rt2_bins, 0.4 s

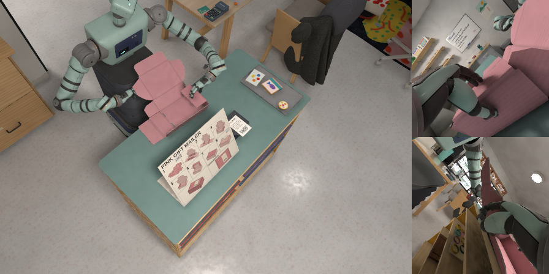R 342 -144 852, 12 54 -83, 5 84 55, 0, tips 28 66 79, 24 92 102, 5 33 54. L 573 100 890, 2 -45 -90, -2 90 -45, 60, tips 12 -3 105, 18 -76 105, 3 -76 105. Base. Camera 1255 -580 2239, -30 35 -89, 70 72 5

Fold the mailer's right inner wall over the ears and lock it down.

0 129 128 128 128 128 128 255 128 128 128 128 128 128 128 128 128 129 127 128 127 128 129 71 128 128 128 128 128 128 129 129 128 128 128 128
